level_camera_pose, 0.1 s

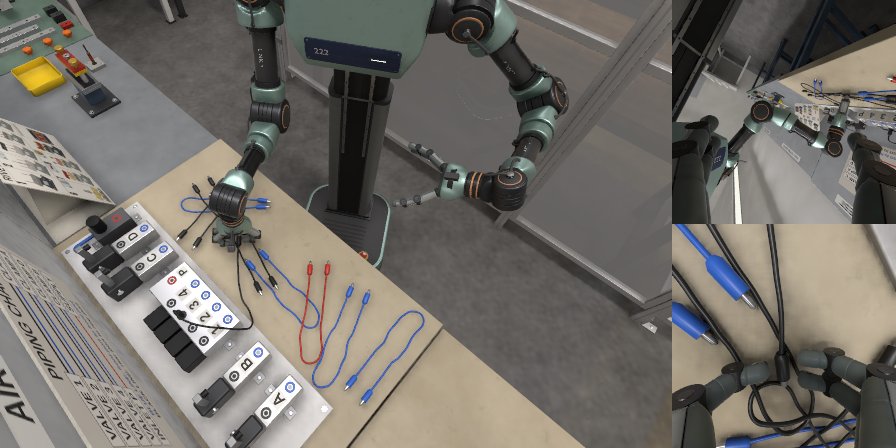R -265 947 497, -12 99 6, -99 -11 -10, 24, tips 0 -22 129, 12 20 130, -12 20 131. L 193 716 567, -84 34 43, -30 36 -88, 126, tips 0 75 145, 12 -74 147, -12 -74 147. Base. Camera 1780, 2 86 51, 100 -2 0
R434737374488599506401489490024t500500500i500500500m500500500 L548679392416534543470536412126t500500500i500500500m500500500 B500500500

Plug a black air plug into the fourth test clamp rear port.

R434738374488599506401488489024
